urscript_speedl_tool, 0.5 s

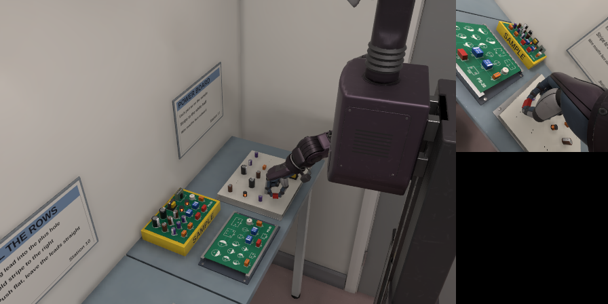R 124 912 1033, 0 100 1, -97 0 24, 5, tips 13 27 104, 15 52 105, 6 38 52, -8 34 48, -18 34 43. Base. Camera 1792, -2 59 81, 100 3 0

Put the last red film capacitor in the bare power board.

speedl(in_tool([0.113, 0.020, -0.004, 0.00, 0.01, -1.09]), a=5)
rq_move(255)
set_thumb([0.002, 0.000, 0.000])
set_index([0.000, 0.000, 0.000])
set_middle([0.000, 0.000, 0.000])
set_ring([-0.002, 0.002, -0.002])
set_little([-0.001, 0.002, -0.002])
set_base([0.000, 0.000, 0.000])
